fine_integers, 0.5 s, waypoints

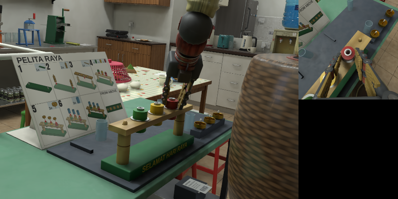R 464 -88 176, 43 -39 -81, -70 -72 -2, 37. Camera -76 680 410, 62 -75 -25, -75 -65 9
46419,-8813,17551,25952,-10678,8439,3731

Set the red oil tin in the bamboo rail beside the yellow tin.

46386,-8834,17418,26010,-10704,8332,6749
